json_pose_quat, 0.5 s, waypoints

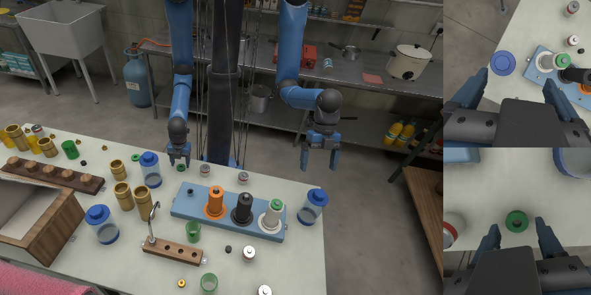R 311 -241 37, 0 1 -100, -21 -98 -1, 60. L 584 236 294, 42 -2 -91, -4 -100 0, 94. Base. Camera 1099 -192 925, -70 12 -70, 12 99 6
{"right": {"position": [0.311, -0.241, 0.037], "rotation": [0.003, -0.994, 0.107, -0.001], "gripper": 0.060}, "left": {"position": [0.584, 0.236, 0.294], "rotation": [0.005, 0.977, -0.020, 0.213], "gripper": 0.094}, "base": [0.000, 0.000, 0.000]}

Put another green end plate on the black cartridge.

{"right": {"position": [0.311, -0.240, 0.014]}, "left": {"position": [0.583, 0.236, 0.293]}, "base": [0.000, 0.000, 0.001]}
